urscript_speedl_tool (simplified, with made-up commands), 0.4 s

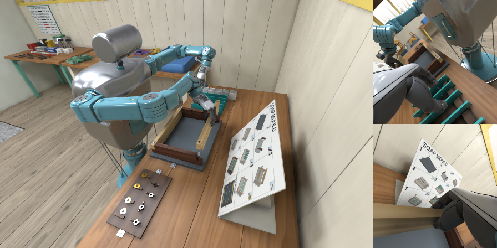R 86 521 663, 17 97 -16, 47 -22 -85, 8, tips -4 37 121, 23 52 125, 3 68 129. L 59 530 1030, -1 100 5, 42 -4 91, 45, tips 15 -17 125, 21 -76 125, 4 -77 125. Base. Camera 660, -4 63 78, 100 7 0

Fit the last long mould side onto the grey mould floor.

right: speedl(in_tool([0.000, -0.004, 0.026, 0.00, -0.01, 0.02]), a=5)
right: rq_move(254)
right: set_thumb([0.000, 0.000, 0.000])
right: set_index([0.000, 0.000, 0.000])
right: set_middle([0.000, 0.000, 0.000])
left: speedl(in_tool([0.000, 0.000, 0.000, 0.00, 0.00, 0.00]), a=5)
left: rq_move(136)
left: set_thumb([0.000, 0.000, 0.000])
left: set_index([0.000, 0.000, 0.000])
left: set_middle([0.000, 0.000, 0.000])
set_base([0.000, 0.000, 0.000])
